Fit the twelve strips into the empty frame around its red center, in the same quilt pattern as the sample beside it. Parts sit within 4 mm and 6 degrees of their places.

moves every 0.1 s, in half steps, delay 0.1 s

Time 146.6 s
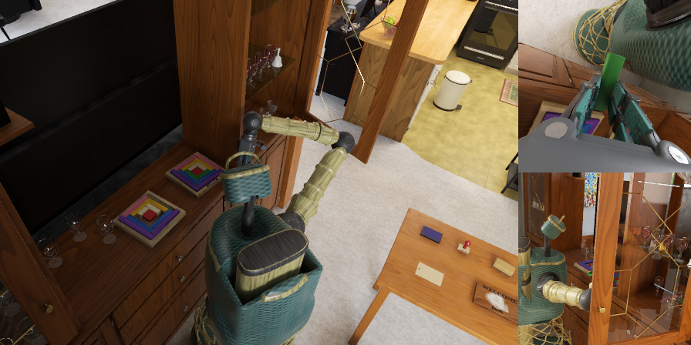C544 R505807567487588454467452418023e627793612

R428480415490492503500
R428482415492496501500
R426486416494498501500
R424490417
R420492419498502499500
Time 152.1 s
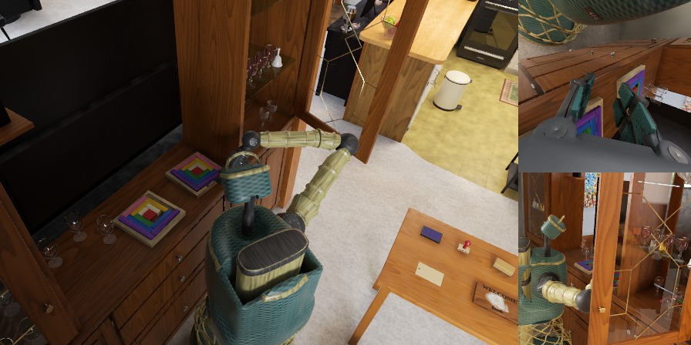C544 R488819561449568448437429469042e632793609

R575520577491524486500
R568520580493526482500
R561520579495528479500
R553520576498532479500
R547516572498534479500
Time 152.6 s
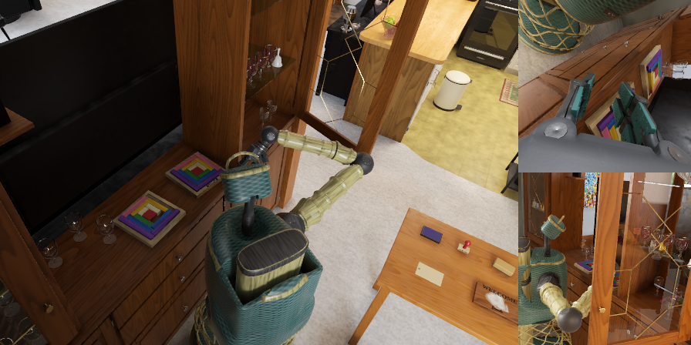C544 R508825581447571454423437492042e653811596

R538514567498534479500
R531512565500534480500
R528512563503534480500
R527510562503534480500
R523508559501534481500
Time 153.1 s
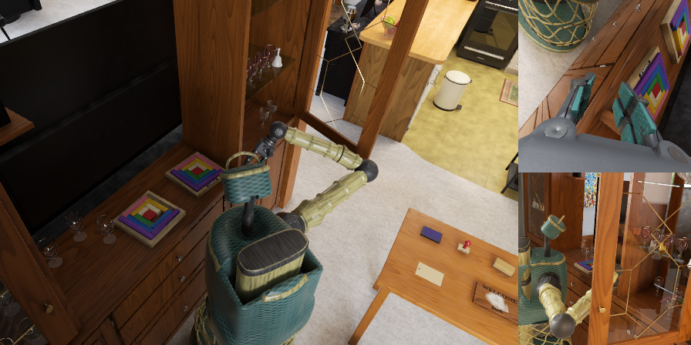C544 R518829599448580470415451519042e659817590

R522508558501534481500
R520508557501536481500
R519508556500536483500
R519506556500536483500e494500508
R519506556502536484500
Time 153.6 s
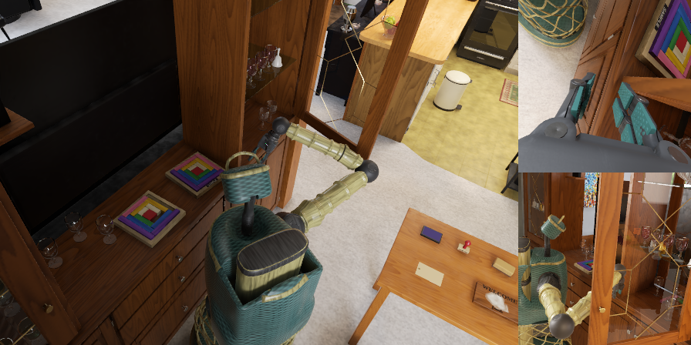C544 R524831614454588486419465547042e660817590

R517506557502536484500
R516504556502536484500
R513504557501536486500
R510502557501536486500
R507502558501536486500
